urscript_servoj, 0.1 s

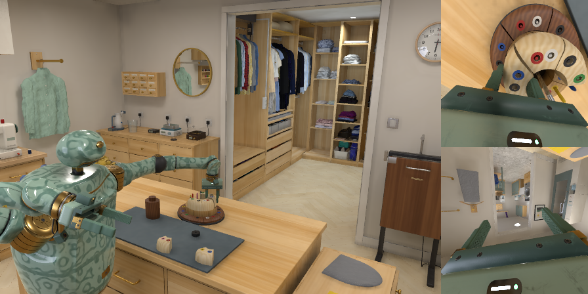R joints 53 140 -21 144 81 -22 58, 401 -354 1296, 96 6 -29, -12 97 -21, 110. L joints 89 77 -85 55 -122 103 -132, 425 671 948, 0 0 -100, -98 -21 0, 44. Torso joints 313. Base. Camera 767 -1059 1671, -16 96 -23, 99 17 1
servoj([0.9237, 2.4494, -0.3658, 2.5048, 1.4161, -0.3808, 1.0102]) # right
rq_move(0) # right
servoj([1.5548, 1.3400, -1.4901, 0.9667, -2.1230, 1.8041, -2.3030]) # left
rq_move(152) # left
set_torso([0.313])
set_base([0.000, 0.000, 0.0000])

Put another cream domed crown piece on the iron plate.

servoj([0.9223, 2.4481, -0.3644, 2.5045, 1.4140, -0.3827, 1.0131]) # right
servoj([1.5390, 1.3311, -1.4890, 0.9513, -2.1087, 1.7848, -2.3009]) # left
rq_move(117) # left
